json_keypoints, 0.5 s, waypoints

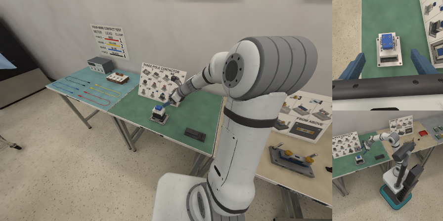R 546 233 211, 19 63 -75, 96 -29 0, 89. Base. Head 9 46. Camera 3 162 687, 69 10 -72, 15 -99 0
{"arm": {"points": [522.8, 157.7, 300.9, 493.8, 249.2, 210.7, 598.0, 217.5, 210.7]}, "base": [0.0, 0.0, 0.000], "head": [0.150, 0.805]}

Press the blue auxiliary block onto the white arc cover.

{"arm": {"points": [523.1, 158.5, 301.2, 483.9, 252.8, 210.7, 608.1, 215.0, 210.7]}}
